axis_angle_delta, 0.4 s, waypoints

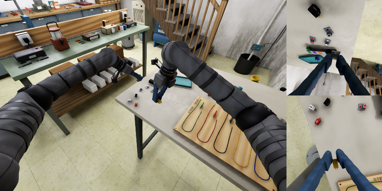R 555 9 100, 3 19 -98, 76 -64 -10, 10. L 745 132 80, 43 -52 -74, 71 70 -7, 10. Camera 101 12 551, 71 11 -69, 15 -99 0

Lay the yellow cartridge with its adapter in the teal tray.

right position: 0.5 -1.1 4.2; rotation: 0.31 0.26 -0.91 47.6; gripper: 0.0
left position: -0.5 -3.5 4.6; rotation: -0.76 0.32 0.56 19.6; gripper: 0.0
